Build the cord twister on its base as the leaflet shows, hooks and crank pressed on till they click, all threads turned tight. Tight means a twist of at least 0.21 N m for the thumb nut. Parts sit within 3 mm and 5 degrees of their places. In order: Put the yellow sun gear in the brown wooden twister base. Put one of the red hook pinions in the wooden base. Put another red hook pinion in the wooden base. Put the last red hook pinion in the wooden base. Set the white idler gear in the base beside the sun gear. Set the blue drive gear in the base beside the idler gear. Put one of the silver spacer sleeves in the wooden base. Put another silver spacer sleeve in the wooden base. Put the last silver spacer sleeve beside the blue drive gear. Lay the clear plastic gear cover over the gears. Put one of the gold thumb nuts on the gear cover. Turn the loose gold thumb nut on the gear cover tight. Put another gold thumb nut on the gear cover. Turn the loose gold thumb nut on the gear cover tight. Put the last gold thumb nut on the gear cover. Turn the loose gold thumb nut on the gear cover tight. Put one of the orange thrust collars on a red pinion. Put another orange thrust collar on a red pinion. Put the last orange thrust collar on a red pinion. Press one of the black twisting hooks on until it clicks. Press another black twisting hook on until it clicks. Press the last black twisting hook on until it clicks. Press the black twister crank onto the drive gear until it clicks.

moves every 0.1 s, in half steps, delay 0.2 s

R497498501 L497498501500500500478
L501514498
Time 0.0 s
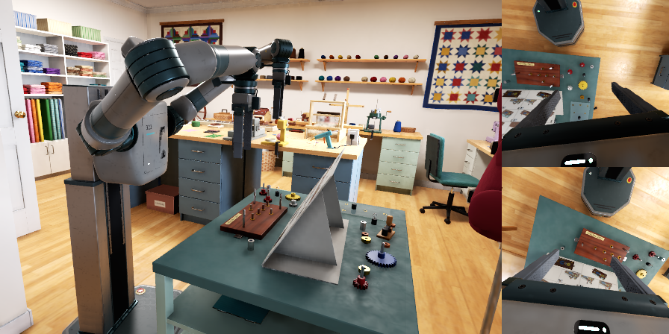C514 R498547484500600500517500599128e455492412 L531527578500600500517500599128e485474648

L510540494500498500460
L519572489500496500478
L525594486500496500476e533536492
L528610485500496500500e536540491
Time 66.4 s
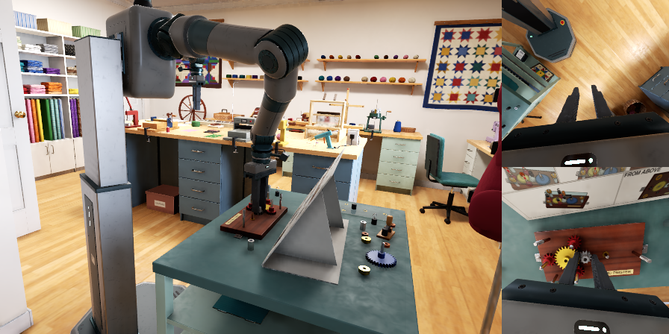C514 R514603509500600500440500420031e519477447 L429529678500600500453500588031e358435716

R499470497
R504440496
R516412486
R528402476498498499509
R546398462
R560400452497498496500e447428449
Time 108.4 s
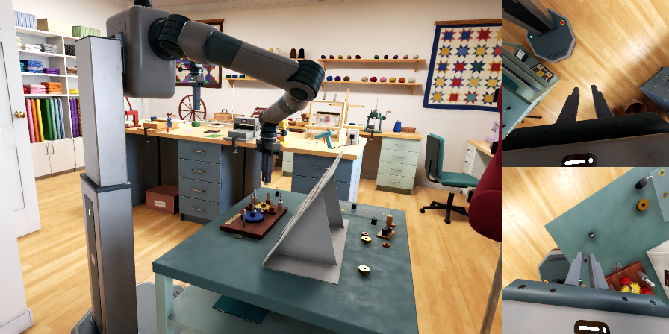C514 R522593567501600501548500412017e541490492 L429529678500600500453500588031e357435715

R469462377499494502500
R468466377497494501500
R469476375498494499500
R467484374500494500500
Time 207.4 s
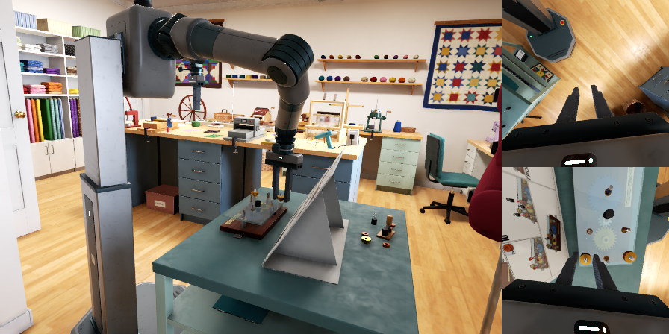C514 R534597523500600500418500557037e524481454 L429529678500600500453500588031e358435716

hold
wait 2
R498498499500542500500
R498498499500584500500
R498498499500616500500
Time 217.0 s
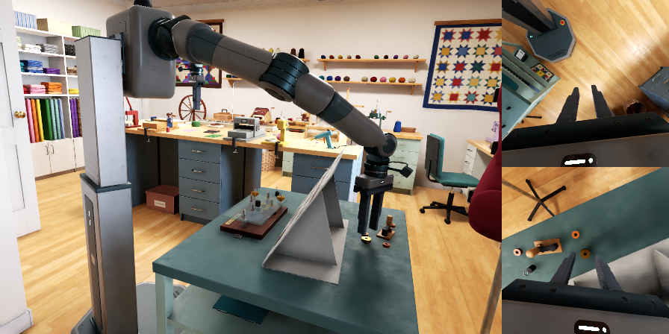C514 R596601471500600500419500441049e523491456 L429529678500600500453500588031e358435716

R497534501
R497534501
R497530501
R496522500
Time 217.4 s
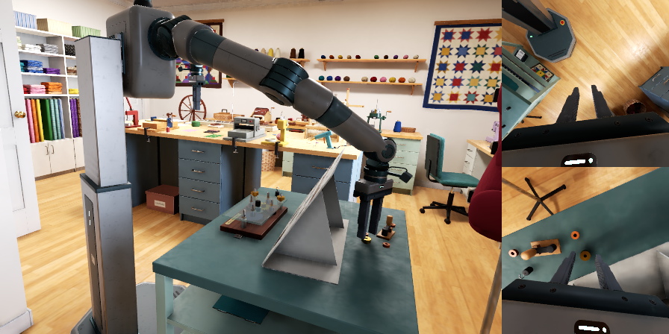C514 R596605471500600500420500440049e523494458 L429529678500600500453500588031e358435716

R496512500
hold
hold
R497498501
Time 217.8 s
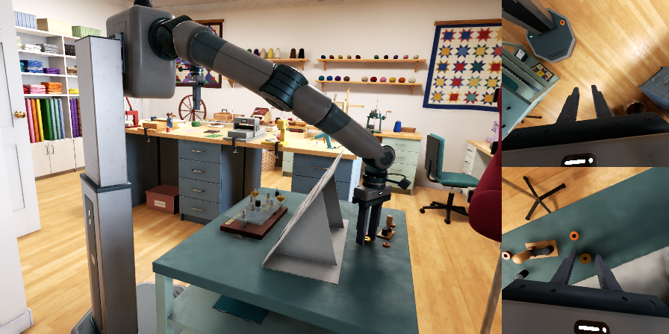C514 R596610471500600500420500440049e523498461 L429529678500600500453500588031e358435716

R497498501500500500460
R497498501500500500460
R497496501501500498463
hold
hold
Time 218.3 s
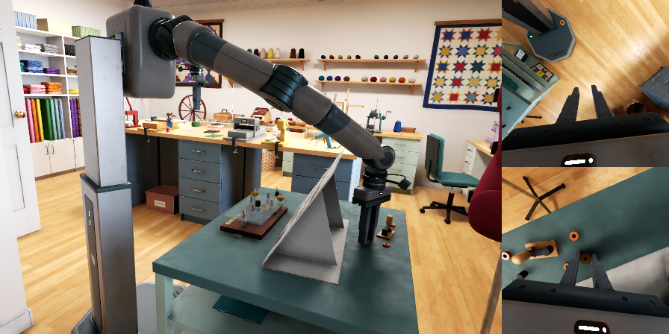C514 R596610471499600500420500440027e524498461 L429529678500600500453500588031e358435716

R498496499
hold
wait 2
R497468501
R496436500
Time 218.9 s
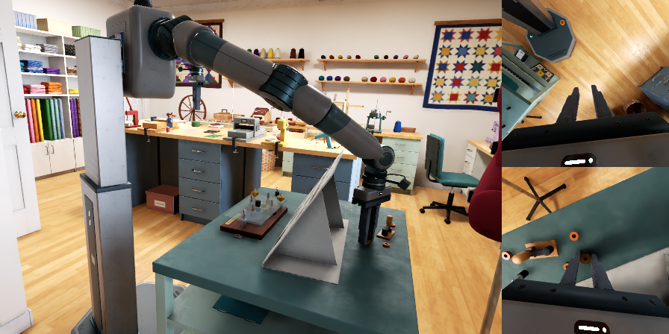C514 R596610471500600500420500440027e523498460 L429529678500600500453500588031e358435716

R494402499500498500500
R491386500500496500500
R491374500499492502500
R488368501499488502500
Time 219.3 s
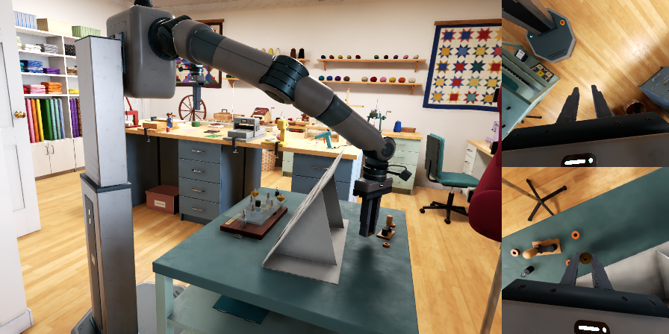C514 R596601471501600500420500440027e523491456 L430529678500600500453500588031e358435716

R479368503501478503500
R470368503502468501500
R460370505502456501500
R453370505502448501500
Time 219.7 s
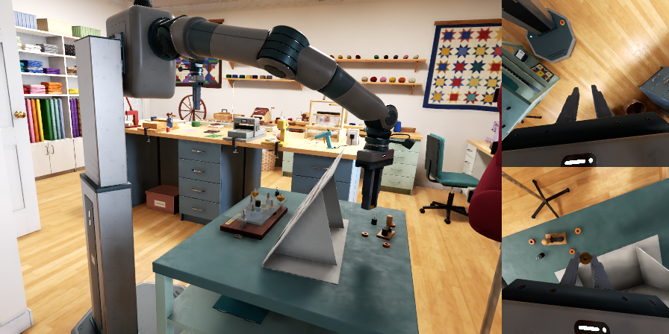C514 R594579471501600499425500434027e520475448 L429529678500600500453500588031e358435715

R450372506501442503500
R448374505501440503500e460418469
R444382505501434503500e458424472
R439396505502430501500e453430472
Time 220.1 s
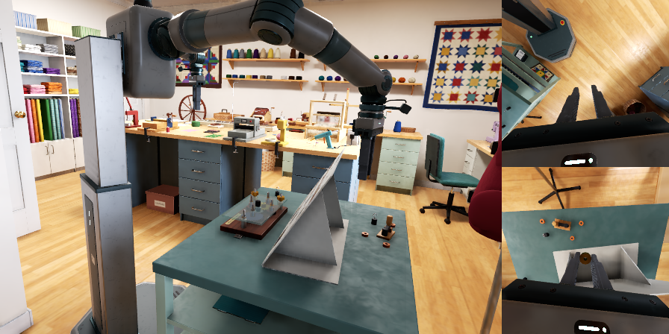C514 R587557472501600499447500415027e514457440 L429529678500600500453500588031e358435716

R432422506502420501500
R427446508501414503500
R421474510501408503500
R420494509499406502500
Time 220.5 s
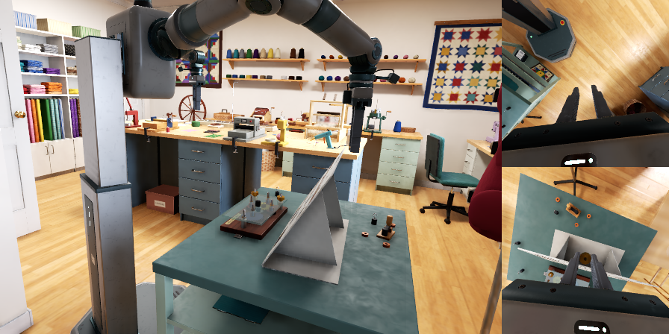C514 R577538473501600500487500401027e505443435 L429529678500600500453500588031e358435715

R420512509502404501500
R420526509502404501500
R419542506502406501500
R419554506500406500500
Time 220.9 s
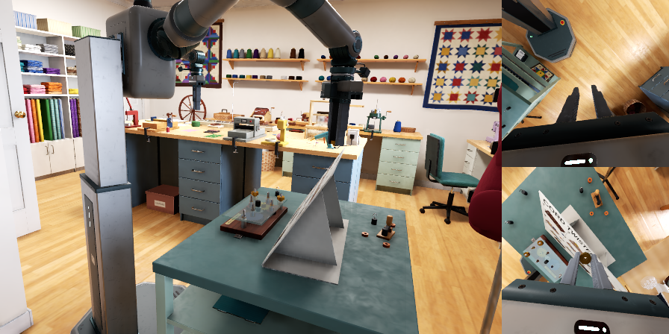C514 R563536474500600499543499410027e498434432 L429529678500600500453500588031e358435715

R418562508500406500500e488502492
R418564508499404502500
R420564509501404503500
R420564507502406501500
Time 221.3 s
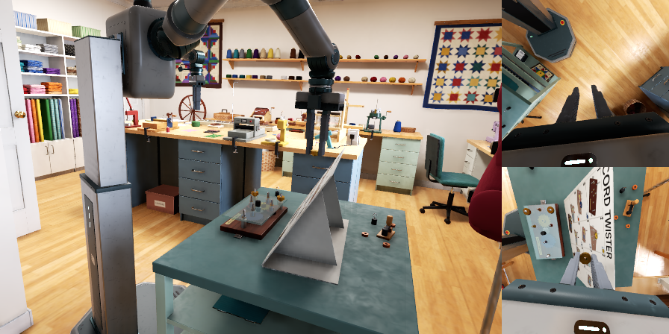C514 R550545476501600500586499448027e494431430 L429529678500600500453500588031e358435715

R419564506500406500500
R418564508500406500500
R418564508500404500500
R420566509500406500500
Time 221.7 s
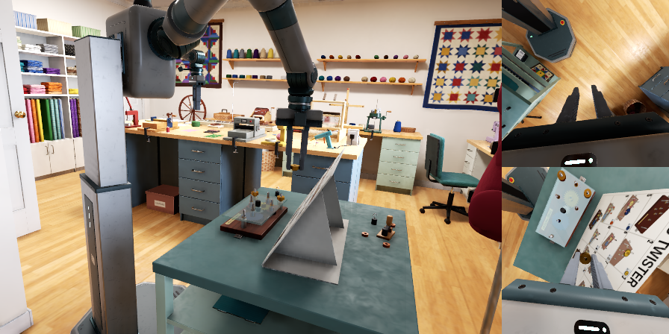C514 R536558477500600500600500505027e494432430 L429529678500600500453500588031e358435716

R418566508499406502500
R420566509499406502500
R420564507499408502500
R423562506500410500500
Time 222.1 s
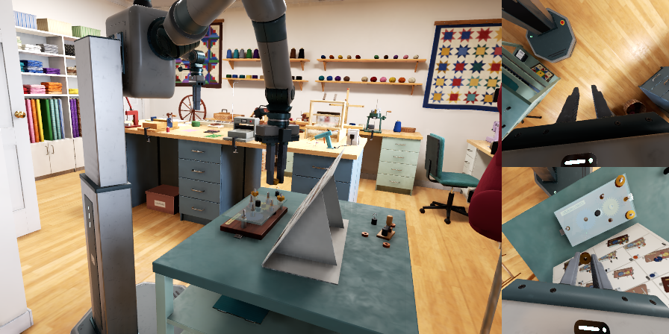C514 R522570479500600500580500560027e498435432 L429529678500600500453500588031e358435716

R429556507500418500500
R437550505500428500500
R449542504500442500500
R461534503500456500500
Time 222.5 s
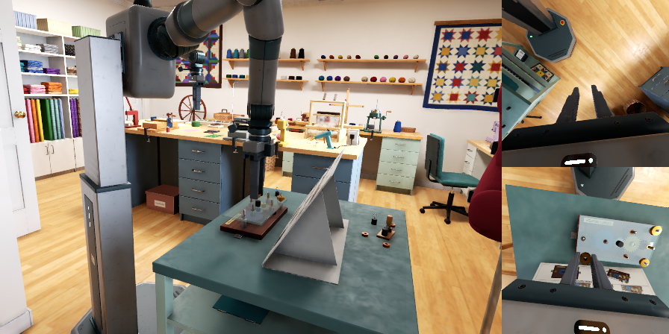C514 R509581480500600500536500593027e503443434 L429529678500600500453500588031e358435716

R476522504500474500500
hold
hold
hold
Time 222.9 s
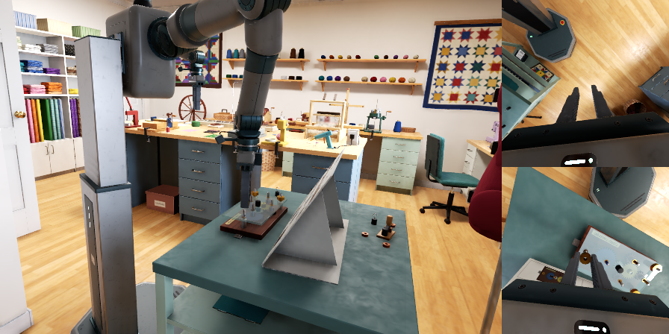C514 R501588480500600500507500600027e507449435 L429529678500600500453500588031e358435716

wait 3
R498500499
hold
hold
R496498498
hold
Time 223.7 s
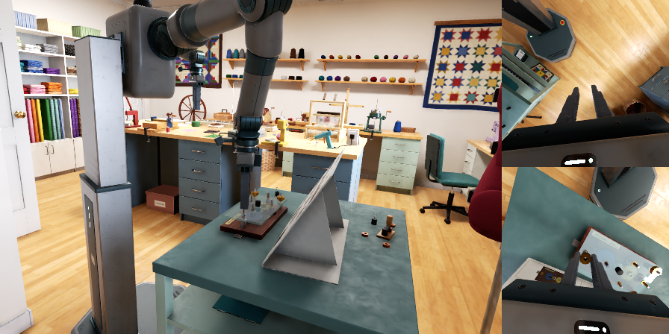C514 R501589481500600500506500600027e507450435 L429529678500600500453500588031e358435716

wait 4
R498502499
R498504499
R498508499
R497508501
R497510501
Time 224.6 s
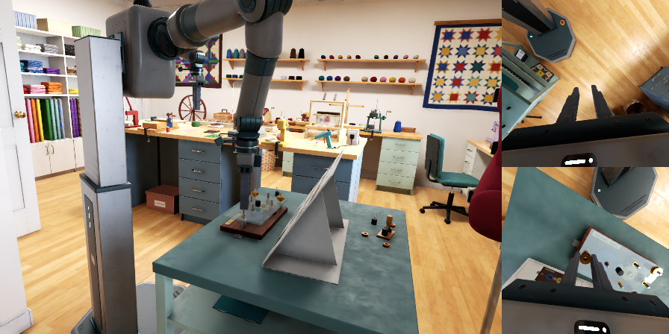C514 R501589480500600500506500600027e507450435 L429529678500600500453500588031e358435716

R498508499
R498508499
hold
hold
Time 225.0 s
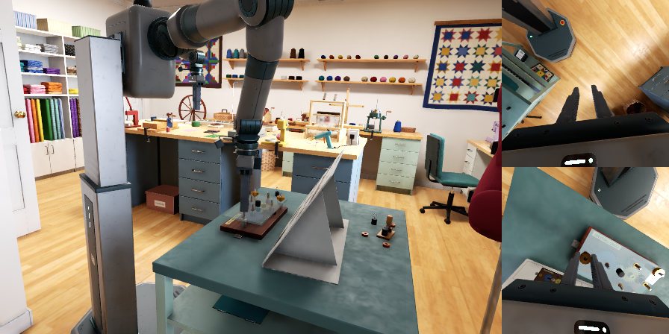C514 R501591480500600500506500600027e508452435 L429529678500600500453500588031e358435716

hold
R496508500
R496518500
R498522499
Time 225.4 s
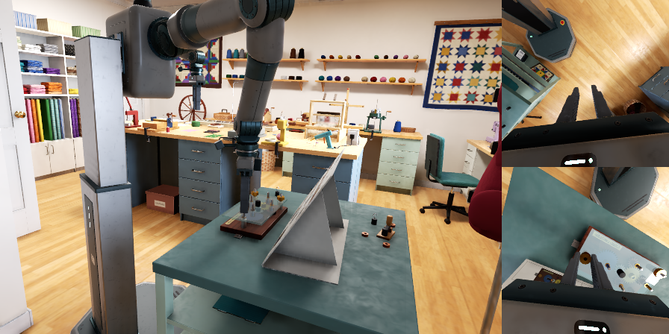C514 R501592480500600500506500600027e508453435 L429529678500600500453500588031e358435716

R498520499500506500500
R498512499500542500500
R497504501500582500500
R498502499500610500500
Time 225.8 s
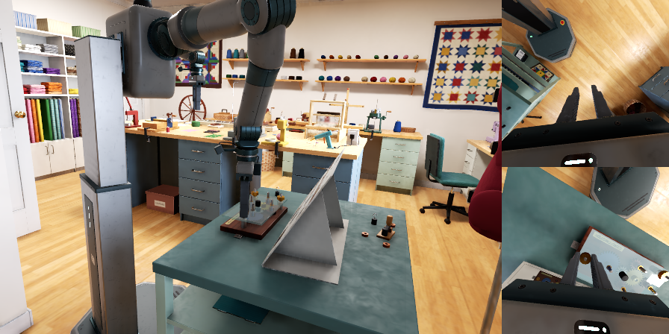C514 R501596480500600500509500600027e509456436 L429529678500600500453500588031e358435716

R498502499500622500500
R498502499500624500500
R498502499500624500500
R498502499500624500500
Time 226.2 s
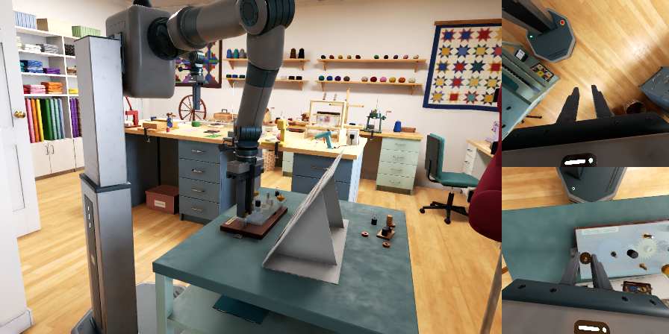C514 R501596480500600500567500574027e509456436 L429529678500600500453500588031e358435716

R499502502500624500500e493508492
R500502500500626500500
R500502500500626500500
R500502500500624500500
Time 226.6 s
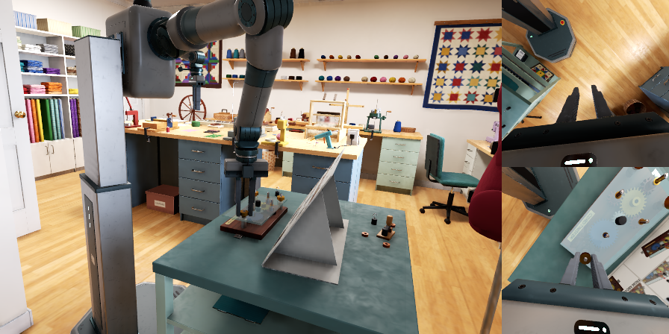C514 R501596480500600500600500508027e508457435 L429529679500600500453500588031e358435716

R500502500500624500500
R500502500500624500500
R500502500500626500500
R500502500500626500500
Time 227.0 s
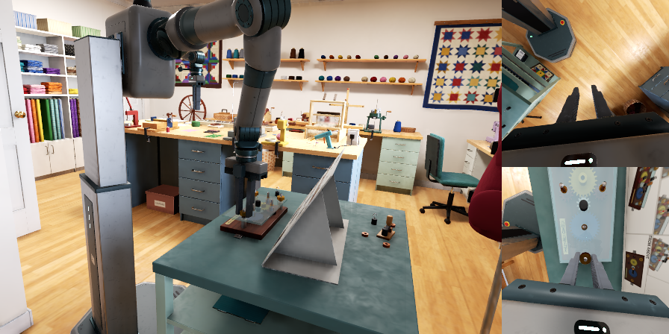C514 R501596480500600500577500437027e506457434 L429529679500600500453500588031e358435716

R500502500501624498500
R500500500499624497500
R500500500498624499500
R500500500500624500500
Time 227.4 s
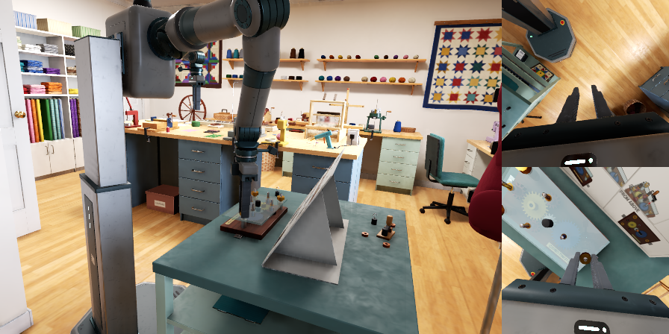C514 R501596480500600500512500401027e506458433 L429529679500600500453500588031e358435716

R501500498500624500500
R501500498500624500500
R501500498500618500500e492508494
R501500498498582499500
